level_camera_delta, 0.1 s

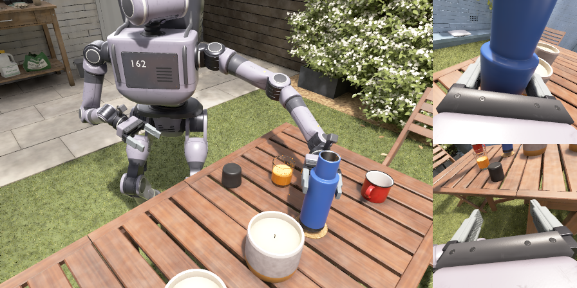R -252 624 958, 84 34 -42, -45 0 -89, 94. L 294 559 613, -24 10 -97, -97 -1 24, 76. Camera 1428, 0 55 83, 100 -1 0

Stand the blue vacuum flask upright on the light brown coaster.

R500500500 L500508499499500500479
